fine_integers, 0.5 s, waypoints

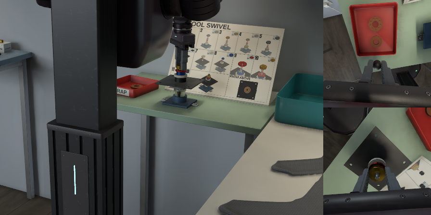R 494 -21 143, 0 0 -100, 69 72 0, 34. L 495 215 156, 0 0 -100, -32 -95 0, 17. Base. Camera -1122 -642 560, 87 37 -32, 40 -92 3
49360,-2079,14281,11731,29140,-65,3422,49540,21452,15601,-30978,5033,-41,1696,0,0,0

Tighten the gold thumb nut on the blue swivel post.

49430,-2170,14300,24562,19611,-83,2393,49549,21416,15609,-30973,5032,-39,0,2,-4,-4
